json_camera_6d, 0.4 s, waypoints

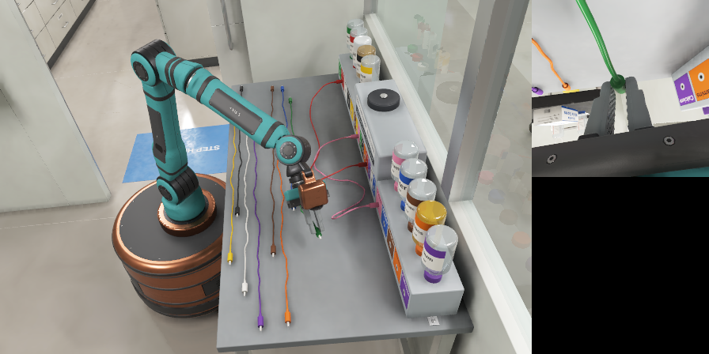R 139 140 1221, 28 96 -7, 95 -27 14, 13. Camera 1031, -11 -73 -68
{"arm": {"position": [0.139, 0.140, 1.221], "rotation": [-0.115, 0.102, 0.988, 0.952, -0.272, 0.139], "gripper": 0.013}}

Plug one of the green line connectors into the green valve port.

{"arm": {"position": [0.194, 0.061, 1.276], "rotation": [-0.401, 0.248, 0.882, 0.691, -0.550, 0.469], "gripper": 0.000}}
